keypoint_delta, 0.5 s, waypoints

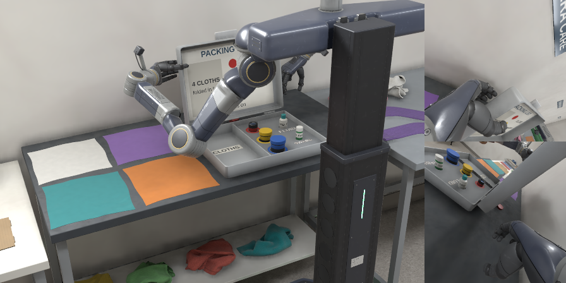R 299 847 2134, -1 100 -1, -90 -2 -43, 57, tips 15 11 125, 23 83 125, 6 83 125, -10 40 66, -21 39 60. L -134 642 1884, 91 0 42, 41 -17 -89, 61, tips 15 -12 125, 21 -87 126, 4 -89 125, -12 -89 121, -28 -91 109. Base. Camera 924, -2 45 89, 100 3 0

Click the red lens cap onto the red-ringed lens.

R500500500496499498504499502t500500500i500501500m500500500r500500499l500500500 L508500504503500494498502504t499506499i500499499m500502500r500500500l500500500 B500500500
